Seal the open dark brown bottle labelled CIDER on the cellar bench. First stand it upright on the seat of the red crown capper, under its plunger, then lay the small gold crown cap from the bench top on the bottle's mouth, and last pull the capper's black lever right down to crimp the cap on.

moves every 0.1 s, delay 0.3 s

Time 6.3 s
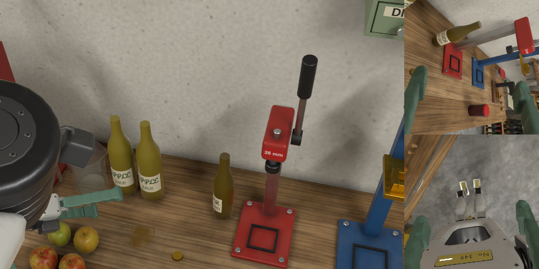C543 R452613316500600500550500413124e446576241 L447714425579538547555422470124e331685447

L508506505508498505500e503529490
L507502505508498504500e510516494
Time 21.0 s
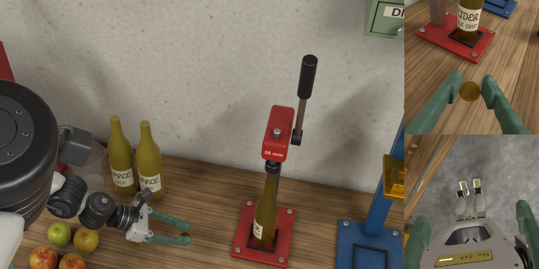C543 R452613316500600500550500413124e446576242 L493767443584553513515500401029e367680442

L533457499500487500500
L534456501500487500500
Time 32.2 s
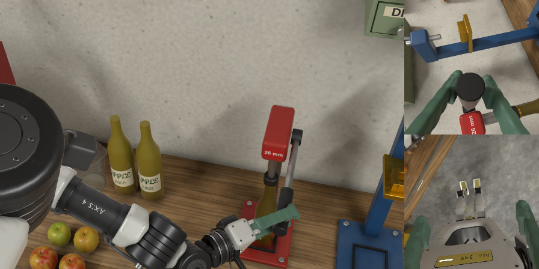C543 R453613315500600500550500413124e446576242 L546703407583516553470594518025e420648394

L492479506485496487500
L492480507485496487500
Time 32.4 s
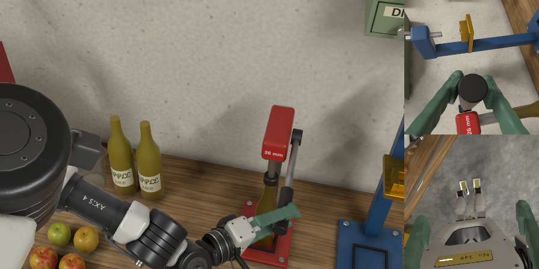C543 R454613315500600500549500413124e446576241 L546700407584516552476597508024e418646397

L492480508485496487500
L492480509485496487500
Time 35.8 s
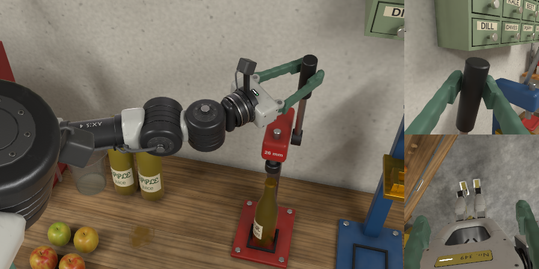C543 R452613315500600500550500413124e446575241 L556641450584491554554517418039e413651407

L491502494
L483502489500500500516
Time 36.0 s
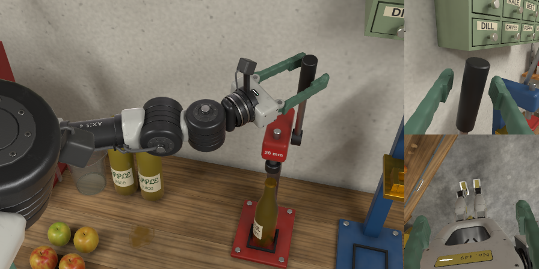C543 R452613316500600500550500413124e446575241 L556642450584491554554517418055e413651407

L475502485
L469503481500500500522
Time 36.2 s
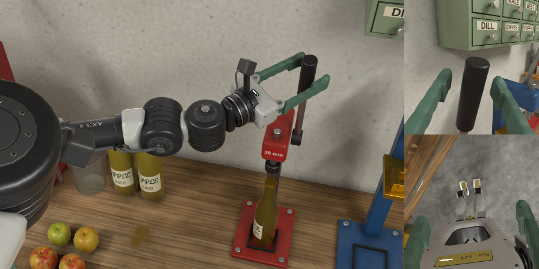C543 R452613315500600500550500413124e446575241 L555642449584491554555517418064e411651410

L466503479
L467503478500500500514
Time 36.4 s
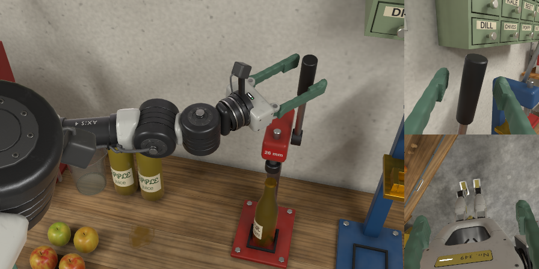C543 R452613315500600500550500413124e446575241 L551642447584491554555517418077e406651416

L473502481
L481502487
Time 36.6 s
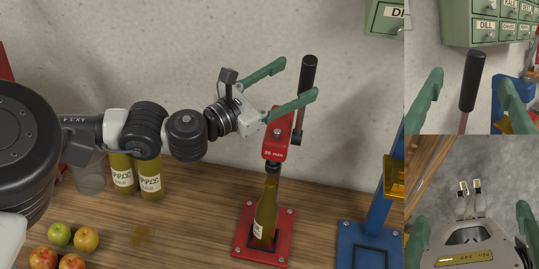C543 R452613316500600500550500413124e446575241 L544643442584491554555517418092e400650422

L490501493
hold
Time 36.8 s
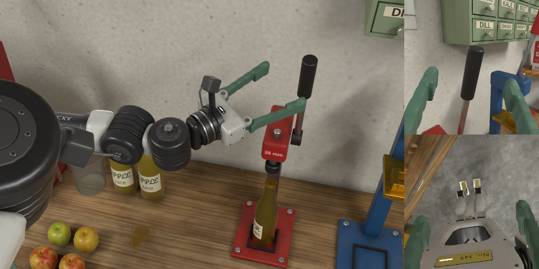C543 R452613316500600500550500413124e446575241 L537644438584491554555517418100e395650426

L500500500
hold
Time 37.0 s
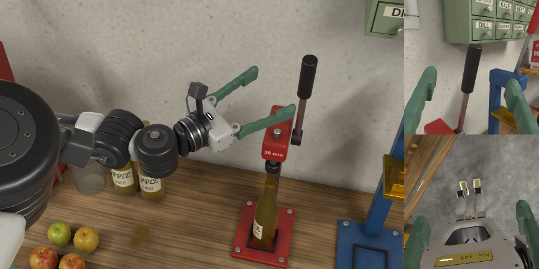C543 R452613315500600500550500413124e446575241 L533644435584491554555517418100e394650428

hold
hold
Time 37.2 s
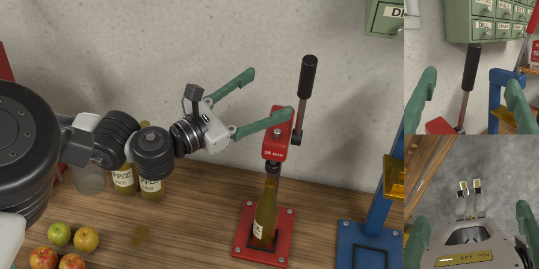C543 R452613316500600500550500413124e446575241 L533644435584491554555517418100e394650428

hold
hold
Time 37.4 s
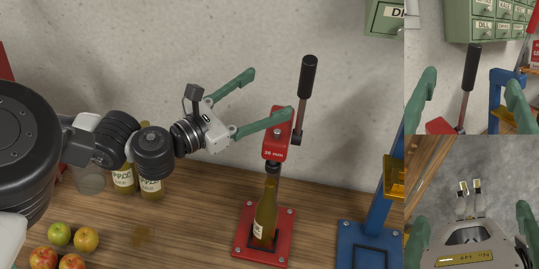C543 R452613316500600500550500413124e446575241 L533644435584491554555517418100e394650428

hold
hold
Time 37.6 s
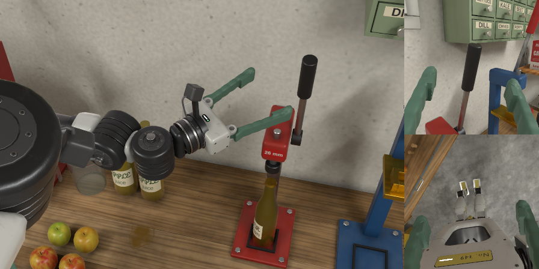C543 R452613316500600500550500413124e446575241 L533644435584491554555517418100e394650428

hold
hold
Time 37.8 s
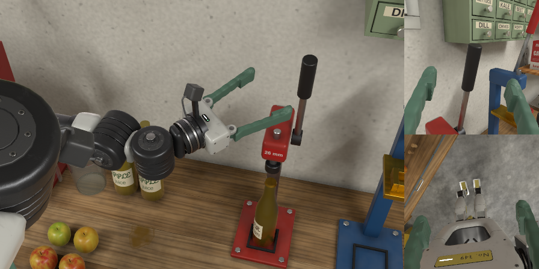C543 R452613316500600500550500413124e446575241 L533644435584491554555517418100e394650428

hold
hold
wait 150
done
